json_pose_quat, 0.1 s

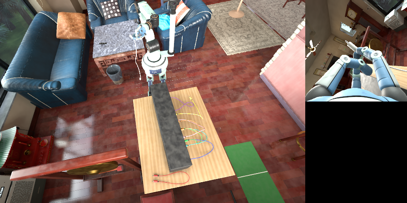R 305 -134 635, 73 -68 1, 1 -1 -100, 13, tips 0 28 99, 7 5 146, -6 5 146. Base. Camera 1260 14 1254, -51 -5 -86, 6 99 -9
{"arm": {"position": [0.305, -0.134, 0.635], "rotation": [0.285, -0.279, 0.644, -0.652], "gripper": 0.013, "thumb": [0.000, 0.028, 0.099], "index": [0.007, 0.005, 0.146], "middle": [-0.006, 0.005, 0.146]}, "base": [0.000, 0.000, 0.000]}

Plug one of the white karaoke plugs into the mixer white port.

{"arm": {"rotation": [0.285, -0.279, 0.645, -0.652], "gripper": 0.014, "index": [-0.008, 0.004, 0.138], "middle": [0.008, 0.004, 0.139]}, "base": [-0.006, 0.036, -0.030]}
